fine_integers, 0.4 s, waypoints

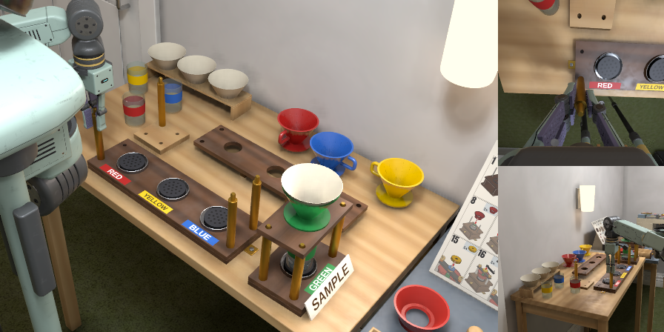R 470 181 130, 0 0 -100, 3 -100 0, 16. Base. Camera -180 -765 906, 62 48 -62, 65 -76 6
46983,18052,13020,31407,548,-78,1608,0,0,0

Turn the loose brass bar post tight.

46985,18051,13019,31410,531,-74,2620,8,2,1
